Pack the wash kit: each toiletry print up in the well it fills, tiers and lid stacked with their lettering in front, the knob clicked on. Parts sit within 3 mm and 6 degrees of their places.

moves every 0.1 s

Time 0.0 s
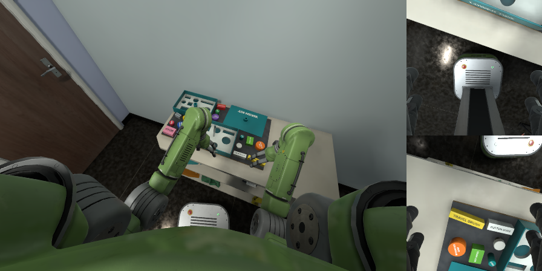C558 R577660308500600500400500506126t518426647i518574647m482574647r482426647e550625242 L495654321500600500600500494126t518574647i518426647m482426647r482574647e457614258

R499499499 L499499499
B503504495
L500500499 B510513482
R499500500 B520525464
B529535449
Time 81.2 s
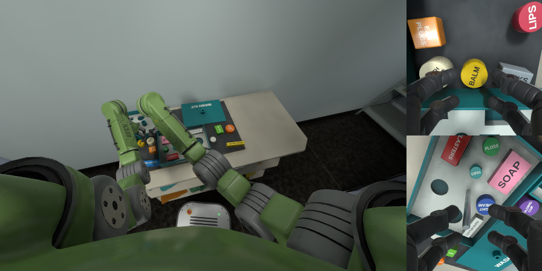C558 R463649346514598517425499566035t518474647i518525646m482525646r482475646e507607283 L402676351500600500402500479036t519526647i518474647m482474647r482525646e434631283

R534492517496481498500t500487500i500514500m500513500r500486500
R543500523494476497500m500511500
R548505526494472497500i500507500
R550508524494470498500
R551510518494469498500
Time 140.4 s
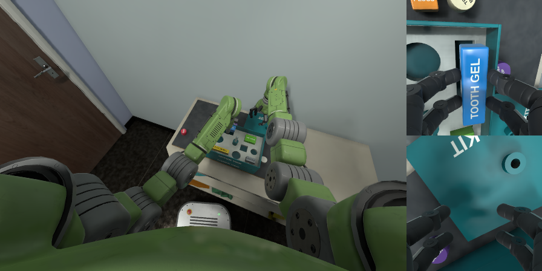C558 R585669384499600500559501419054t518465647i518535647m482535647r482465646e566596309 L533662364512595530534467588027t519521647i518478647m482478646r482522646e479614284

L500512499
L498508499
hold
L499501499
hold
hold
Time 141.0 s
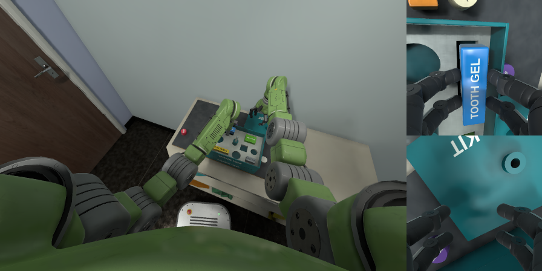C558 R585669384499600500559501419054t518465647i518535647m482535647r482465646e567596309 L533665364512594531534467588027t519521647i518478647m482478646r482522646e479616284

hold
hold
R498498498
L498498498
R498498498
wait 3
L499501499
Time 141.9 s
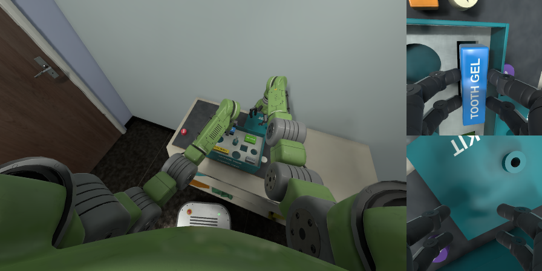C558 R585669384499600500559501419054t518465647i518535647m482535647r482465646e566596309 L533665364512594531534467588027t519521647i518478647m482478646r482522646e479616284

L499502500
L499504500499501501500
L499506500498501501500
L499507500
L499507499500501500500
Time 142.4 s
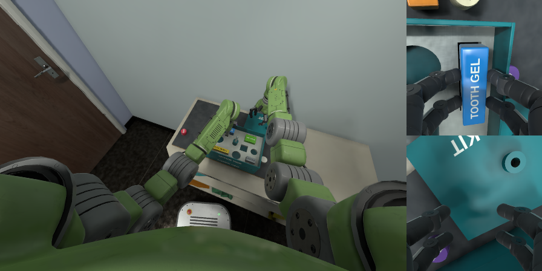C558 R585669384499600500559501419054t518465647i518535647m482535647r482465646e566596309 L533668365512595529536469588027t519521647i518478647m482478646r482522646e479616285

L498505499
L498504498
L498503498
L499502498
L499501499
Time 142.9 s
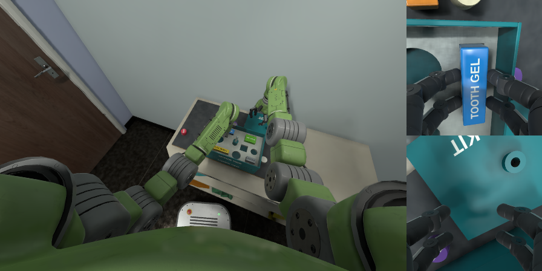C558 R585669384499600500559501419054t518465647i518535647m482535647r482465646e566596309 L533670364512595529536469588027t519521647i518478647m482478646r482522646e479617284

hold
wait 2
L499499498t500498499i500504499m500503499r500497499
L499498498t500501500i500501500m500501500r500499500
L499498498i500499500m500499500r500501500
R498499498 L499498498t500501500i500498500m500498500r500502500
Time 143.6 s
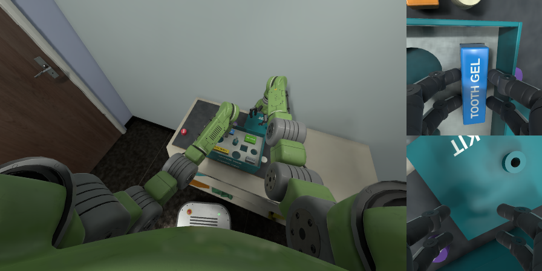C558 R585669384499600500559501419054t518465647i518535647m482535647r482465646e566596309 L533670364512595529536469588029t519522647i518477647m482478647r482523646e479617284

R493500498 L498497498t500502500i500498500m500497500r500502500
R484501499500500499500 L498494498i500498500m500498500
R470503501 L497489498499500500500m500499500r500500499
R457505501 L494483500498499500500t500503500i500498500m500498500r500502500
R448507501 L487479505497498501500t500504500i500497500m500496500r500504500
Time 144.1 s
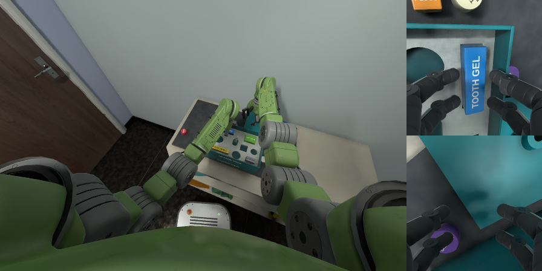C558 R571671385500600500559500419054t518465647i518535647m482535647r482465646e560599309 L531665364511596527535470589035t519525647i518474647m482475647r482525646e479616284

R444508502 L480479509494497502500
R449509502 L471482515491496503500
R459509501 L464488521489495504500
R474507501500500500500e491502503 L461495523488494504500e496472533
R487506500 L462502521488494504500
